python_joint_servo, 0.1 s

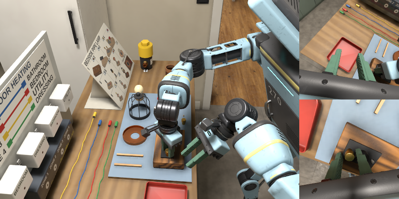R joints 101 5 -85 70 81 -91 -139, 533 11 84, -1 0 -100, 39 -92 0, 30. L joints 108 45 -79 129 -130 95 84, 506 178 239, 70 6 -71, 8 -100 0, 35. Torso joints 461. Base. Camera 680 700 927, -10 -76 -64, -99 16 -4
right.servo_j([1.761, 0.094, -1.477, 1.227, 1.406, -1.595, -2.423])
right.gripper.move(0.030)
left.servo_j([1.891, 0.780, -1.381, 2.252, -2.263, 1.666, 1.463])
left.gripper.move(0.035)
torso.move(0.461)
base.move(0.000, 0.000, 0.000)

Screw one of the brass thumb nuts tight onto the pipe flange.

right.servo_j([1.763, 0.093, -1.481, 1.225, 1.409, -1.593, -2.719])
